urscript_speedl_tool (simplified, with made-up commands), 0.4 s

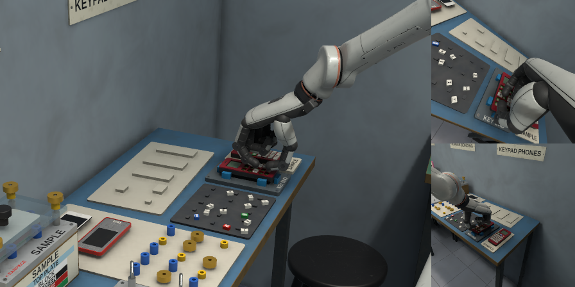R 136 667 1470, -1 100 0, -91 -1 41, 3, tips 25 49 155, 25 84 157, 9 62 105, -14 57 94, -30 56 84. Base. Camera 705, 2 38 92, 100 -5 0

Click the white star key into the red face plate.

speedl(in_tool([0.013, -0.006, -0.016, 0.00, 0.00, 0.14]), a=5)
rq_move(250)
set_thumb([0.000, 0.000, 0.000])
set_index([0.000, 0.000, 0.000])
set_middle([0.000, 0.000, 0.000])
set_ring([0.000, 0.000, 0.000])
set_little([0.000, 0.000, 0.000])
set_base([0.000, 0.000, 0.000])
